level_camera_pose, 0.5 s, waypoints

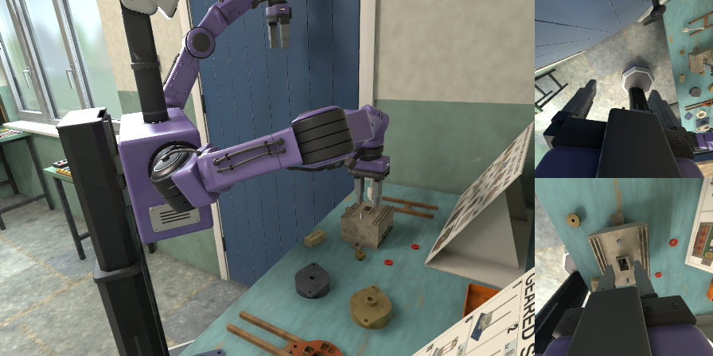R 236 435 869, 0 100 0, 82 0 -58, 36. L 39 40 1317, 0 100 0, 34 0 -94, 94. Base. Camera 543, -3 37 93, 100 8 0
R559609467500600500582500442036 L510510579500600500534500406094 B500500500

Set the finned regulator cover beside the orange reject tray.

R559615467500600500581500442036
